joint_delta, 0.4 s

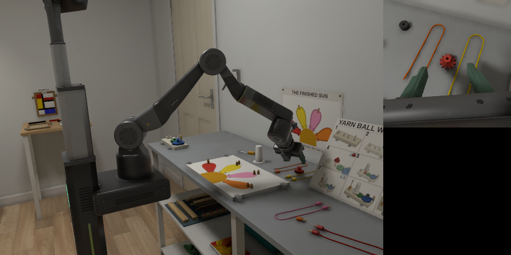R joints 26 59 64 56 41 91, 715 -226 74, 63 29 -72, 42 -91 0, 66. Torso joints 472. Base. Camera -235 -1289 551, 39 89 -22, 91 -41 -6

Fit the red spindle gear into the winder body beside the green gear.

R494499507505483508500
